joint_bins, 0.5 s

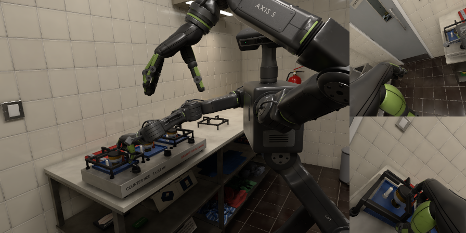R joints 81 -15 -89 55 19 -98 97, 622 74 989, 37 -22 -90, 78 -45 43, 39, tips 15 10 124, 15 81 125, 6 45 62, -10 43 56, -22 42 51. L joints 27 115 16 100 115 -90 16, 326 429 1301, 0 0 -100, -100 0 0, 96, tips 15 12 123, 21 -106 124, 4 -106 125, -13 -107 122, -28 -104 102. Torso joints 428. Base. Camera 244 959 1350, 16 -96 -21, -99 -15 -6

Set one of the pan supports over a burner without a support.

128 128 128 127 128 129 128 147 126 103 130 127 151 130 128 127 132 128 126 132 128 127 131 127 128 128 128 128 129 128 255 128 128 128 128 128 128 128 128 128 128 128 128 128 128 128 128 128 128 128
